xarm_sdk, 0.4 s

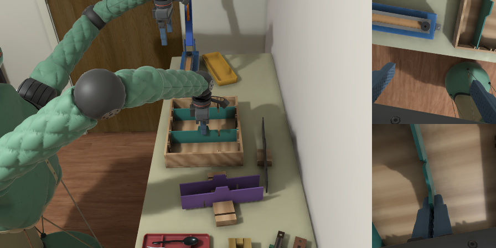R 706 263 67, 0 0 -100, 9 -100 0, 3. L 542 550 320, 0 0 -100, 0 -100 0, 110. Camera 863 -846 977, -16 77 -61, 99 14 -8
right.set_servo_cartesian([705.5, 263.4, 67.2, 179.8, -0.2, 5.3])
right.set_gripper_position(25)
left.set_servo_cartesian([541.7, 550.1, 319.6, 179.9, 0.1, 0.0])
left.set_gripper_position(850)

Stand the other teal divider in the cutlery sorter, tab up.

right.set_servo_cartesian([706.0, 263.3, 66.6, 179.7, -0.2, 5.4])
right.set_gripper_position(126)
left.set_servo_cartesian([541.8, 550.3, 319.5, 179.9, 0.1, 0.0])
